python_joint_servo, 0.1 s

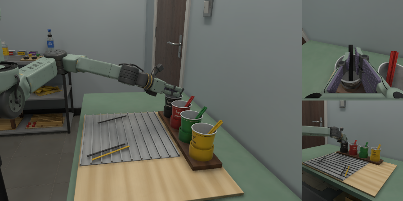R joints -77 98 88 118 148 60 -80, 852 193 144, 89 28 -38, 30 -95 0, 13. Torso joints 516. Base. Camera 539 -736 455, 20 92 -35, 98 -20 4
arm.servo_j([-1.337, 1.712, 1.542, 2.064, 2.583, 1.054, -1.392])
arm.gripper.move(0.013)
torso.move(0.516)
base.move(0.000, 0.000, 0.000)

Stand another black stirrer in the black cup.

arm.servo_j([-1.342, 1.724, 1.533, 2.069, 2.552, 1.061, -1.385])
